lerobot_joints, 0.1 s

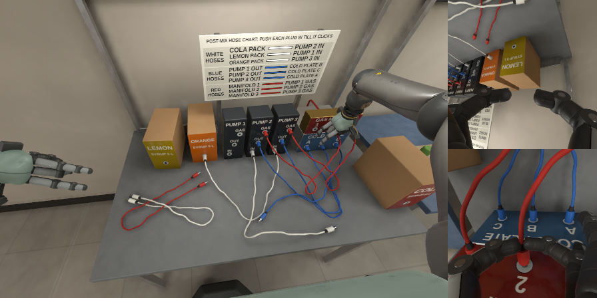R joints 94 45 -122 44 -60 10 4, 664 -595 161, 19 -20 -96, 0 98 -21, 2, tips 0 -11 129, 23 76 145, 0 9 132, -23 77 145. L joints 91 99 -84 124 -55 10 -5, 492 386 332, 54 -39 -74, 58 82 0, 26, tips 0 23 129, 23 -102 129, 0 -21 130, -23 -103 129. Torso joints 813. Base. Camera 132 -10 738, 66 -9 -74, -13 -99 0
{"right_j1.pos": 93.9, "right_j2.pos": 45.0, "right_j3.pos": -122.2, "right_j4.pos": 43.7, "right_j5.pos": -59.9, "right_j6.pos": 10.3, "right_j7.pos": 4.0, "right_grip.pos": 1, "right_thumb_x.pos": 0.0, "right_thumb_y.pos": -11.1, "right_thumb_z.pos": 128.9, "right_index_x.pos": 23.0, "right_index_y.pos": 76.4, "right_index_z.pos": 145.4, "right_middle_x.pos": 0.0, "right_middle_y.pos": 8.5, "right_middle_z.pos": 131.8, "right_ring_x.pos": -23.0, "right_ring_y.pos": 76.9, "right_ring_z.pos": 145.4, "left_j1.pos": 91.1, "left_j2.pos": 98.8, "left_j3.pos": -83.6, "left_j4.pos": 123.6, "left_j5.pos": -54.5, "left_j6.pos": 10.3, "left_j7.pos": -5.3, "left_grip.pos": 20, "left_thumb_x.pos": 0.0, "left_thumb_y.pos": 22.7, "left_thumb_z.pos": 128.8, "left_index_x.pos": 23.0, "left_index_y.pos": -102.2, "left_index_z.pos": 129.3, "left_middle_x.pos": 0.0, "left_middle_y.pos": -20.6, "left_middle_z.pos": 130.3, "left_ring_x.pos": -23.0, "left_ring_y.pos": -102.9, "left_ring_z.pos": 128.7, "t1.pos": 813.1, "forward.pos": 0.0, "left.pos": 0.0, "turn_left.pos": 0.0}

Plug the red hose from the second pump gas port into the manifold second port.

{"right_j1.pos": 92.9, "right_j2.pos": 42.3, "right_j3.pos": -122.6, "right_j4.pos": 39.4, "right_j5.pos": -59.6, "right_j6.pos": 12.3, "right_j7.pos": 3.1, "right_grip.pos": 0, "right_thumb_x.pos": 0.0, "right_thumb_y.pos": 1.9, "right_thumb_z.pos": 119.9, "right_index_x.pos": 23.0, "right_index_y.pos": 76.6, "right_index_z.pos": 146.1, "right_middle_x.pos": 0.0, "right_middle_y.pos": -14.0, "right_middle_z.pos": 114.8, "right_ring_x.pos": -23.0, "right_ring_y.pos": 77.9, "right_ring_z.pos": 145.4, "left_j1.pos": 91.1, "left_j2.pos": 98.6, "left_j3.pos": -83.7, "left_j4.pos": 123.3, "left_j5.pos": -54.5, "left_j6.pos": 10.3, "left_j7.pos": -5.3, "left_grip.pos": 21, "left_thumb_x.pos": 0.0, "left_thumb_y.pos": 22.7, "left_thumb_z.pos": 129.2, "left_index_x.pos": 23.0, "left_index_y.pos": -101.9, "left_index_z.pos": 129.7, "left_middle_x.pos": 0.0, "left_middle_y.pos": -20.5, "left_middle_z.pos": 130.3, "left_ring_x.pos": -23.0, "left_ring_y.pos": -102.2, "left_ring_z.pos": 129.0, "t1.pos": 813.1, "forward.pos": -0.1, "left.pos": 0.0, "turn_left.pos": 0.0}
